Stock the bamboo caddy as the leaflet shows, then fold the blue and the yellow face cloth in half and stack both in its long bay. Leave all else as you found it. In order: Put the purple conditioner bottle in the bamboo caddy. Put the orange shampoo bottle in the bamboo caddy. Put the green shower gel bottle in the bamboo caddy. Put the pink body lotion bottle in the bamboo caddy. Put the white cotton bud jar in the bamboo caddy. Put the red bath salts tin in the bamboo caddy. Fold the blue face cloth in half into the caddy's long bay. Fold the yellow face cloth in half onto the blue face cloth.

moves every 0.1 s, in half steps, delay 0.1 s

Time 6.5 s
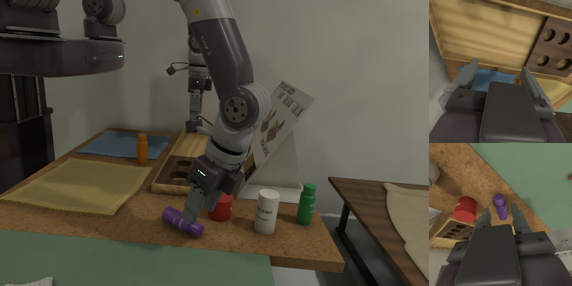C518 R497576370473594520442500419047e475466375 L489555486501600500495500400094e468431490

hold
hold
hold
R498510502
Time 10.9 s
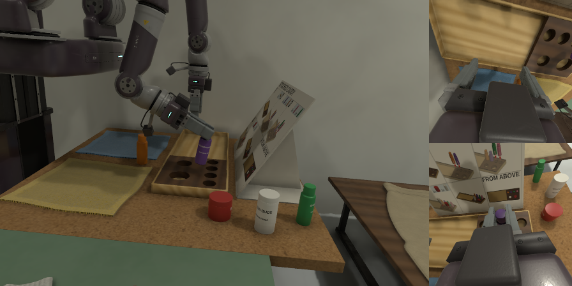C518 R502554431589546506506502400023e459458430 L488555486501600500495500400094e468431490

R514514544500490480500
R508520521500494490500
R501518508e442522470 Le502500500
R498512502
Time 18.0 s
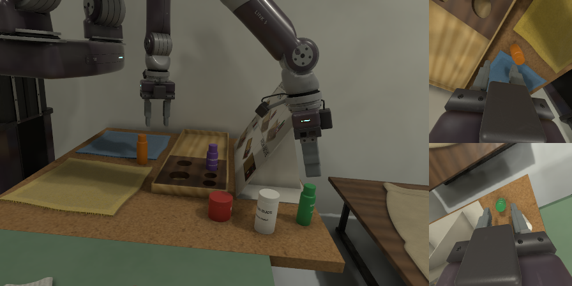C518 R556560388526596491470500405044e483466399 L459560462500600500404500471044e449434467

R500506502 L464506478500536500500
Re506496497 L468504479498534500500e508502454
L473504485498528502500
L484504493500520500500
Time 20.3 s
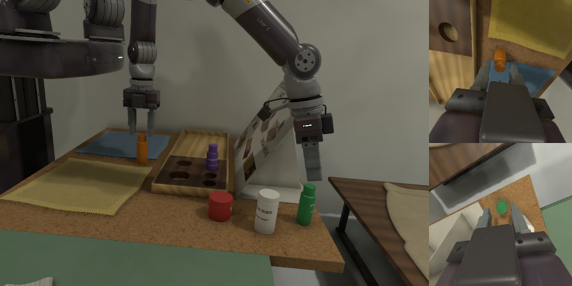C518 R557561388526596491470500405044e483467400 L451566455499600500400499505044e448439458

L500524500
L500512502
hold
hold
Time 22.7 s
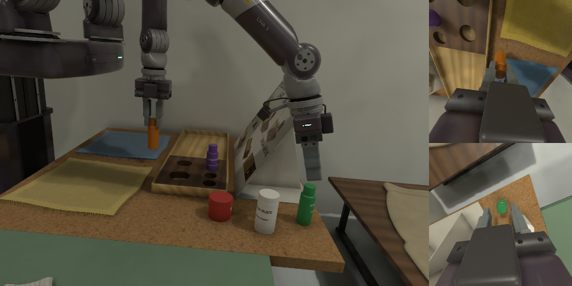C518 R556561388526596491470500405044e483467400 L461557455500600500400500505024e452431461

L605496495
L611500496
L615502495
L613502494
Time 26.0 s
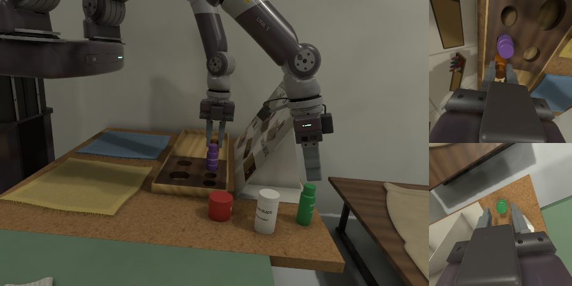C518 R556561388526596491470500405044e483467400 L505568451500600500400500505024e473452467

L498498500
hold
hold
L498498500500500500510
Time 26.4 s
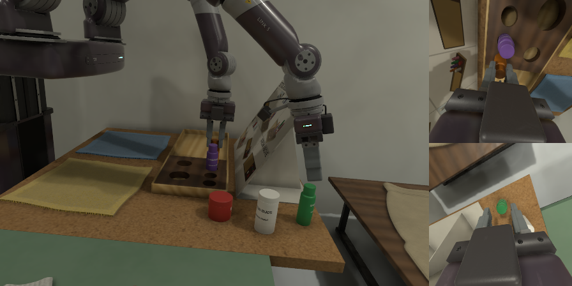C518 R557561388526596491470500405044e483467400 L506568450500600500400500505024e473452467

L498498500500500500508
hold
L498498502
R496500501 L498494502
R496510501 L498480502
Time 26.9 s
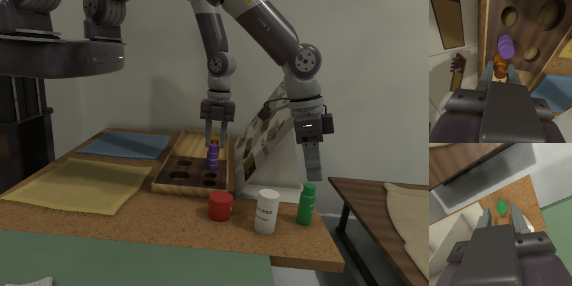C518 R557561388526596491470500405044e483467400 L506568450500600500400500505032e473452467

R496522501 L499470508498496500507
R496534501 L503464526496486499500
R496538501 L506468544493476497500
R496534503 L506480556489468498500
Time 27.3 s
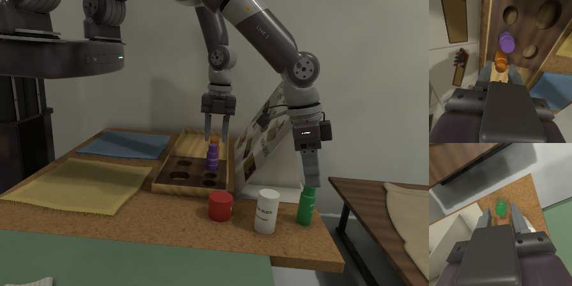C518 R556565388526596491470500405044e483471399 L506563453500600498400500500039e473447470

R496522503500500500475 L507490560489466496500
L507494562489464496500
L509494561489464496500
R498498500500500498500 L509496561489466498500
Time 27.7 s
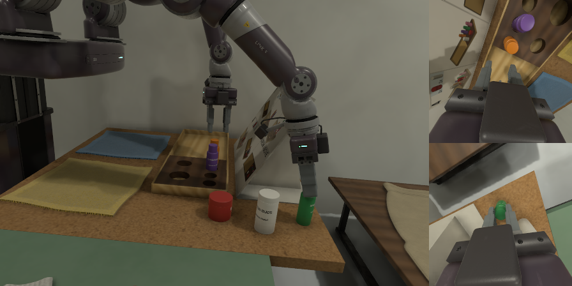C518 R556571388526596492470500405023e484476399 L508560465504600491403502476039e474442480

L511494561489466496500
R498498500500500500493 L515494560491464496500
R498492500500500500504 L519494560491464494500
R498480500 L521496559491464494500
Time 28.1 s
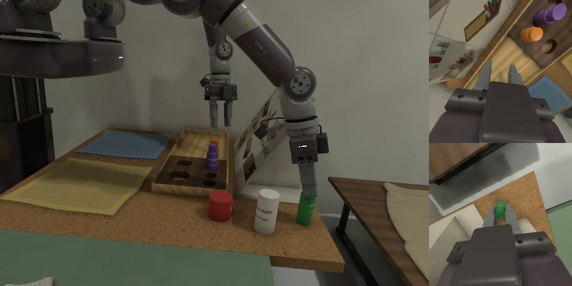C518 R556571388526596491470500405023e484476399 L511559477510598485412501452039e474441491

R498458500 L521494559491464494500
R496430501 L523494559493464493500
R492408503 L526494556492466491500
R487396504500504500500 L530494555492466489500
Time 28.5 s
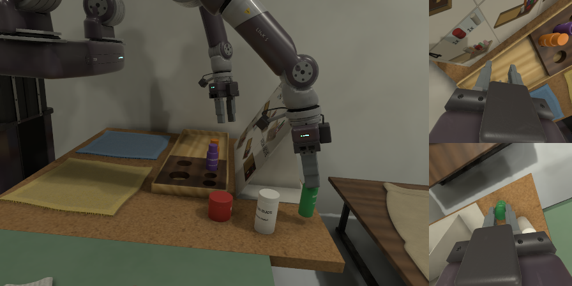C518 R556563388527596492470500405023e483468399 L516559490519597482428501431039e472442501

R469404510500510500500 L530494555494464491500
R440428519500520502500 L533494557494464491500
R414464528500528502500 L534494555494464489500
R401496534500534502500 L536494554494464489500
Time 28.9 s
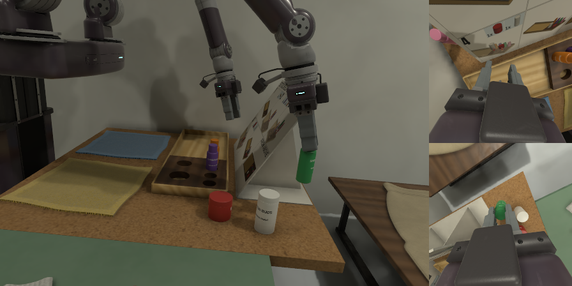C518 R550545390527596490463500407023e478448401 L523558501529594483448501415039e471444508

R397518539500536502500 L538492554494464489500
R399528547500536502500 L540494554496464491500
R406530554502538502500 L540494552496466491500
R412530563502538502500 L538494550496468489500
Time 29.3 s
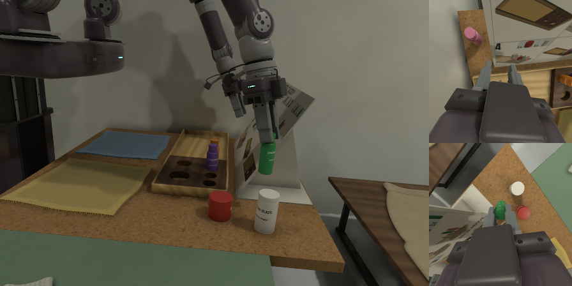C518 R530547398523596483441500419023e472438408 L531557513540591488471500404039e470447513

R418528572500536502500 L530494543496472491500
R423528579500536502500 L519494529497480494500
R429528580502536502500 L511496514499488496500
R435530577502534502500 L505496507
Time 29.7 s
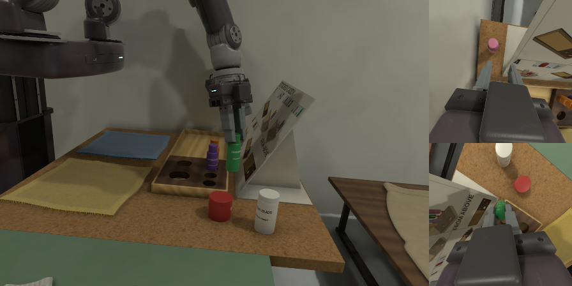C518 R514553413518596478422500437023e467438419 L538556522547588493491497400039e470450516

R448530562502526500500
R468528536500516500500 L498498500
R484522513
R494514503
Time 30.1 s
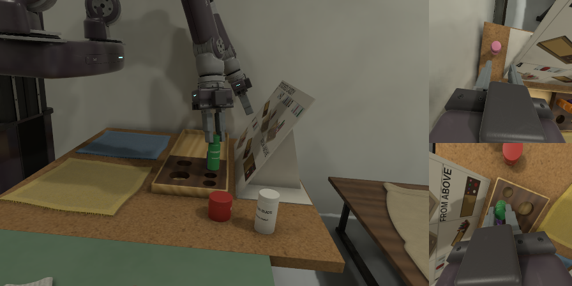C518 R503559425513596475412500453023e464442429 L538556523548588495493498400039e470450516

R498508500
hold
hold
hold
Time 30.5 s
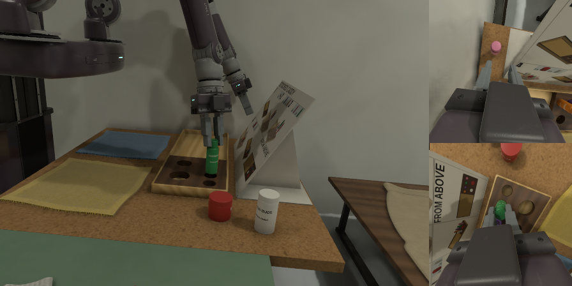C518 R503561426513596475411500454023e465443430 L539556523548588495493498400039e470450516

hold
R498498498
R497498496 L497498496
hold
R497500496 L497496496
hold
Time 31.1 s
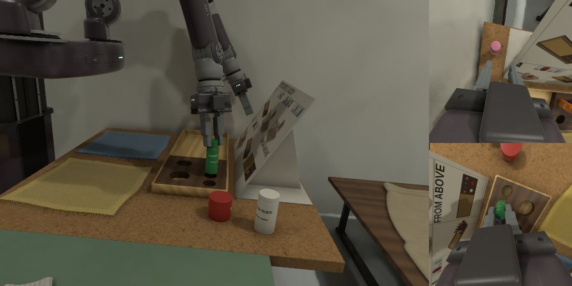C518 R503561426513596475411500454023e465443430 L538556523548588495493498400039e470450516

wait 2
R498498500
R498500502
R496502503
R496504503
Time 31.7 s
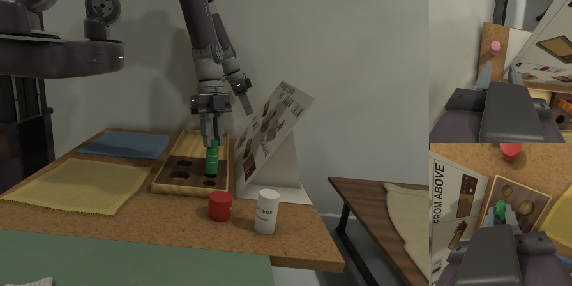C518 R503561426513596475411500454023e465444430 L538556523548588495493498400039e470450516

R496506503
R498508500
R498508498
R498510498
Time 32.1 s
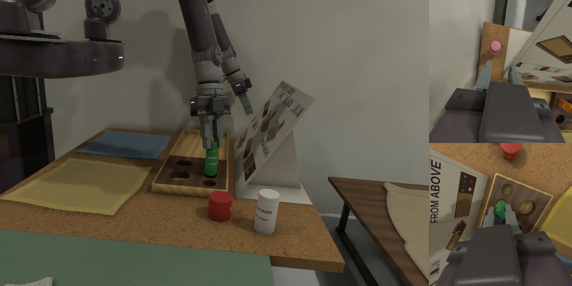C518 R502563426513596475411500454023e465445430 L538556523548588495493498400039e470450516

R498510498
R498510498
R498510498
R498510500
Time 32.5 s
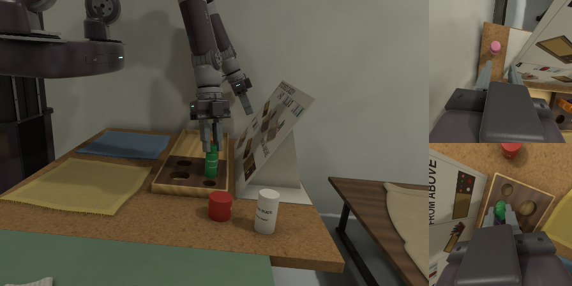C518 R502566426513596475411500454023e466447430 L538556523548588495493498400039e470450516

R498508500
R498510498
R498510498
R498510498
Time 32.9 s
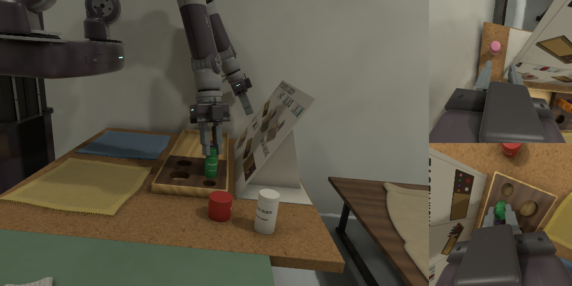C518 R502568426513596475411500454023e467449431 L538556523548588495493498400039e470450516

hold
R498498498
hold
hold
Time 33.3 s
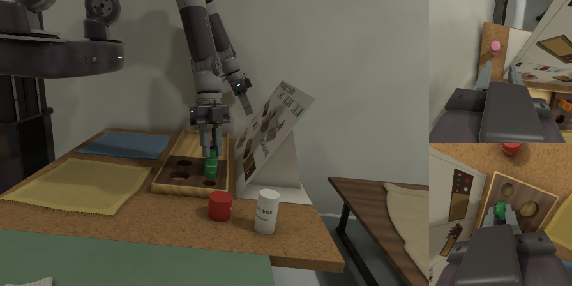C518 R502569427513596475411500454023e467450431 L538556523548588495493498400039e470450516

hold
hold
hold
R498498498500502500510
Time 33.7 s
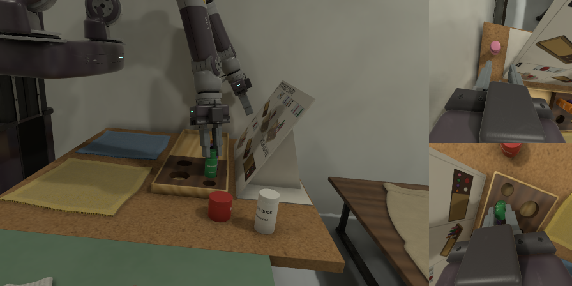C518 R502569426513596475411500454023e467450431 L538556523548588495493498400039e470450516

R498498498500502500508
hold
hold
R498494498 L498500502
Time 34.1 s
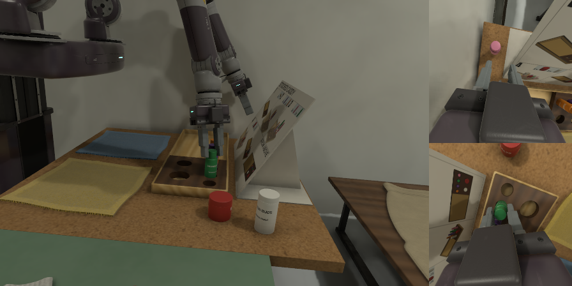C518 R502569426512596475411500454031e467450431 L538556523548588495493498400039e470450516

R498480498 L504504513498500498500
R501468486502498500533 L514510520495500497500
R510466455507494503500 L524520518
R519474423509490506500 L530526511498498498500
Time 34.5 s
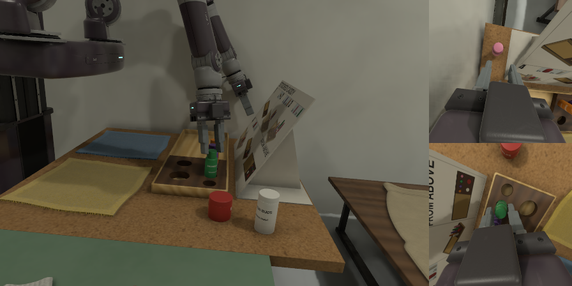C518 R503565426513596475411500454049e466447430 L540557525549587493493496400039e470452518

R525488400512488508500 L537528501500498498500
R532498395512486508500 L538528497
R542502397512486508500 L538528495
R554500405512486508500 L534526498
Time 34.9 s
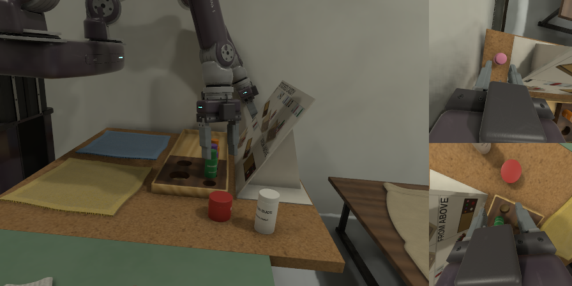C518 R508562407509598485415500447064e471443414 L548563527549587493493495400039e476460520

R565500413512484508500 L528522499
R573500420512484508500 L522516498500500498480
R574500428512486508500
R564498440509488506500
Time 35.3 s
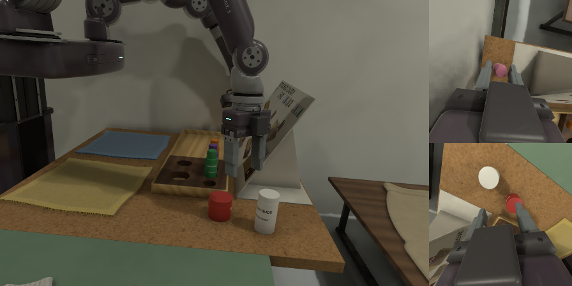C518 R522563389504600495421500438064e477449398 L554569527549587493493495400037e481466520

R545498459505490503500
R527500479502494502500
R515498491 L496504501500500500493
L496504499500500500504
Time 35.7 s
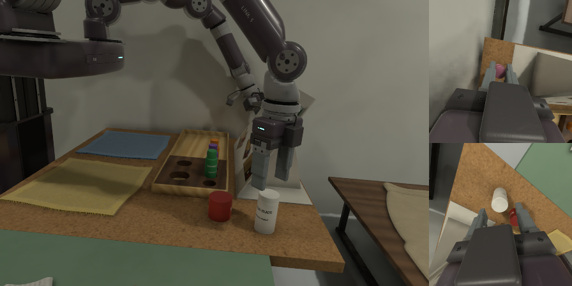C518 R532563379500600501426500433064e480461391 L555568526550586493493496400023e481466520

R502498500
hold
hold
hold
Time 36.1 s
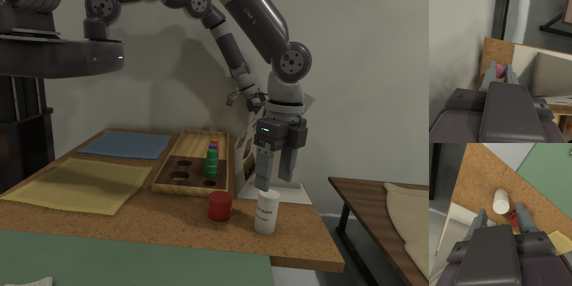C518 R533563379500600500426500433064e480461391 L555568526550586493493496400023e481466520

hold
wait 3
R498498502
hold
hold
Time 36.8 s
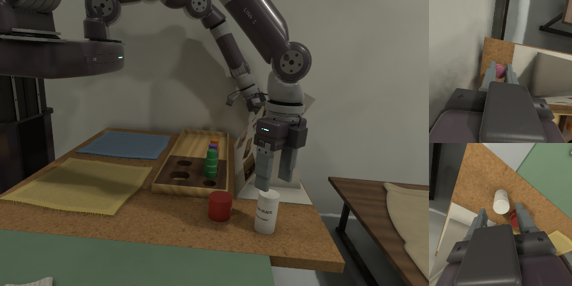C518 R533563379500600500426500433064e480461391 L555568526550586493493496400023e481466520

hold
L490494500
L482482501498500502500
L468466502
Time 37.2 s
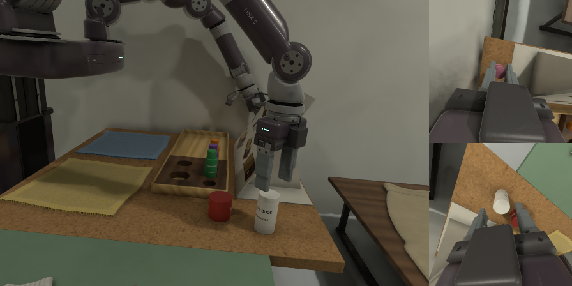C518 R533563379500600500426500433064e480461391 L553567527550586493494496400023e480464520

L449460501
L429458499502500500500
L412462498504498501500
L406464495504498501500
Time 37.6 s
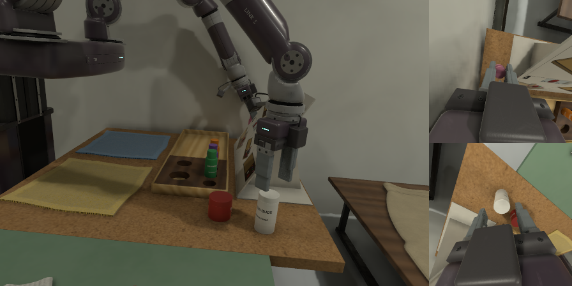C518 R533563379500600500426500433064e480461391 L543560527550586494494496400023e473457519

L404466489504500501500
L406470474502506502500
L411476455502512502500
L420486431500518500500e437478467
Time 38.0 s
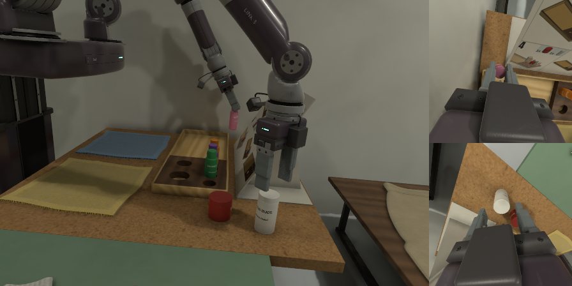C518 R533563379500600500426500433064e480461391 L524553523550587495492499400023e457449515

L427494414500524500500e449484465
L434498404500528500500e461486464
L437498402498528500500
L437498402498528500500
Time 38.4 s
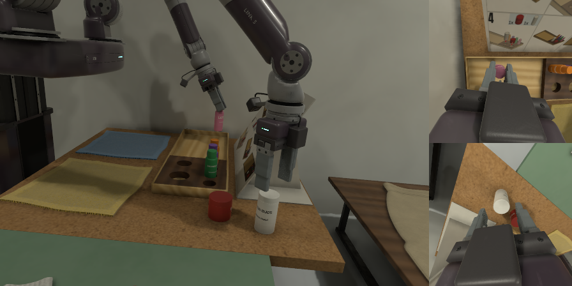C518 R533563379500600500426500433064e480461391 L510552505549587488476500403023e444445508

L437500402498530500500
L435500402500530502500
L435500400498530502500
L437502400498530502500
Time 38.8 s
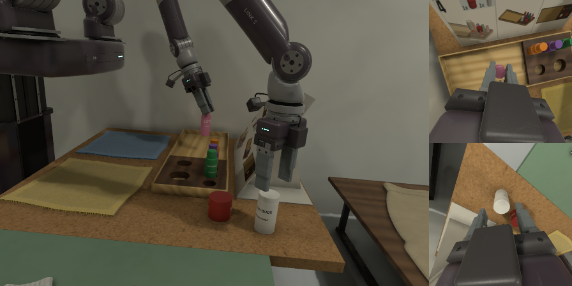C518 R533563379500600500426500433064e480461391 L498552485545587479457500410023e439441501

L443502397498530500500
L450500395498532500500
L460500391498532500500
L470500390498532500500
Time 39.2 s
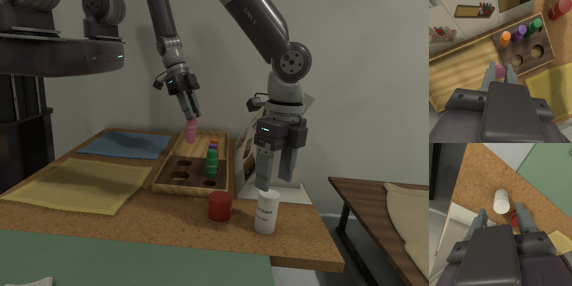C518 R533563379500600500426500433064e480461391 L488552463539587470439500421023e436439493

L478498388498532500500
L486498387498534500500
L493500385498534500500
L504500387498532500500
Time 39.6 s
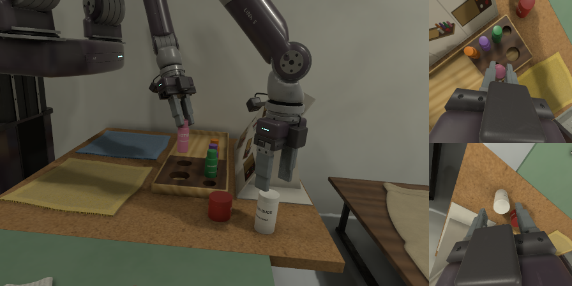C518 R533563379500600500426500433064e480461391 L484552439531587461422500437023e438441482

L517500393498530500500
L545502411498522500500
L571506434498514500500
L580514461
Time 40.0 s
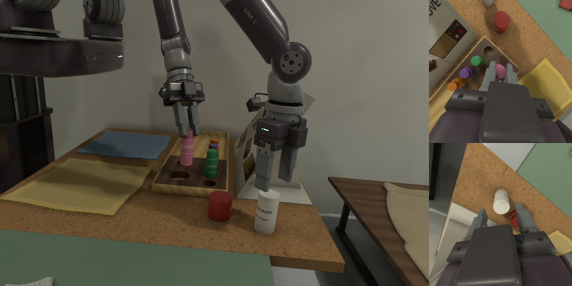C518 R533563379500600500426500433064e480461391 L491553419523587456412499452023e449442468

L573522479500502498500
L547524491
L520522496
L504514499
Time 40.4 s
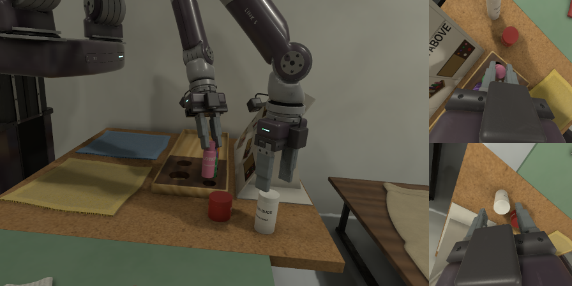C518 R533563379500600500426500433064e480461391 L504558414522587456411499454023e461448462

L500506502
L498502502
hold
hold
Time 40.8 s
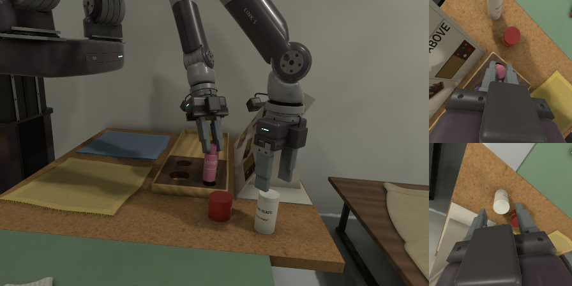C518 R533563379500600500426500433064e480461391 L504559414523587456412500453023e461451462

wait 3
L499498504
L499498506
hold
hold
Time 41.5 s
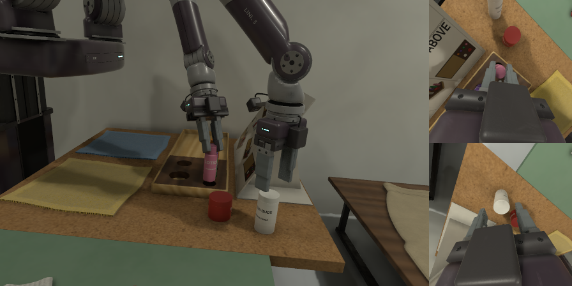C518 R533563379500600500426500433064e480461391 L504559415523587456412500453023e461451462

hold
L498500500
L500502498
L500504498
L502504498
L500504498
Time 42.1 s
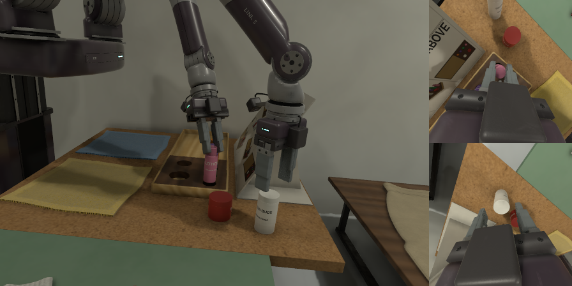C518 R533563379500600500426500433064e480461391 L505560414523587456412500453023e462451462

L500506498
Re498504500 L498510500e511508494
L496510503
L498510502
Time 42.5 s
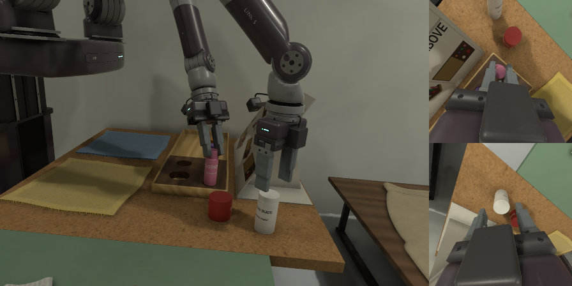C518 R533563379500600500426500433064e480461391 L505562413523587456412500453023e463453461

L498510502
L498510502
L496508503
L496510503
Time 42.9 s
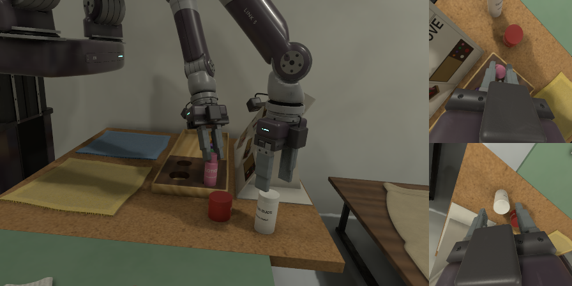C518 R533563379500600500426500433064e480461391 L505565413523587456412500453023e463456460

L498510502
L498510502
L498498502
hold
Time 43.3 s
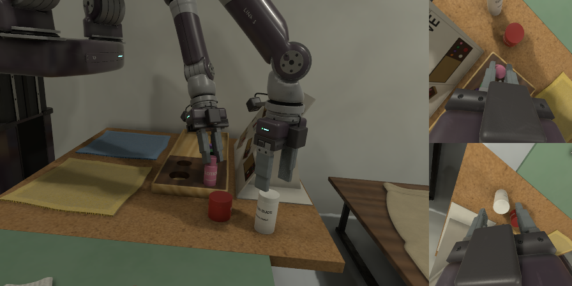C518 R533563379500600500426500433064e480461391 L505566413523587456412500453023e463457460

hold
hold
hold
hold
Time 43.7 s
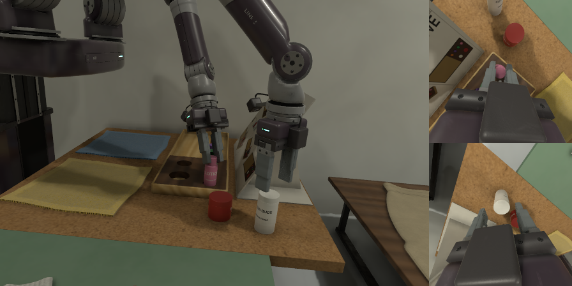C518 R533563379500600500426500433064e480461391 L505566413523587456412500453023e463457460

L498498502500500500510
L498498502500500500508
hold
hold
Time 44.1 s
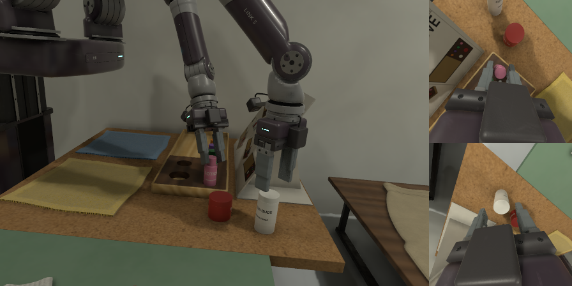C518 R533563379500600500426500433064e480461391 L505566413523587456412500453031e463457460

R496500503 L496496503
R494510503 L496484503
R492522503 L497472507498500500509
R492538503500498500500 L494466523500490502500
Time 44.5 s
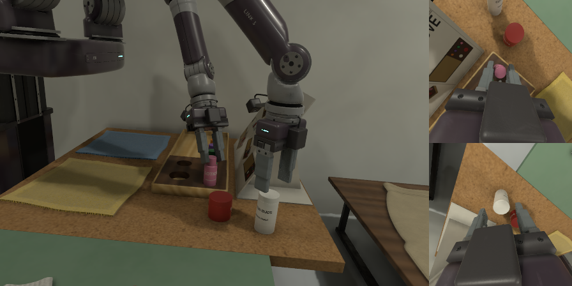C518 R533564379500600500426500433064e480461391 L505565414523587456412500453031e463456461

R493546505 L488466547501478506500
R495544505 L483476564503470508500
R498532502498500498472 L481488573503466508500
R500516500 L479496577503464508500
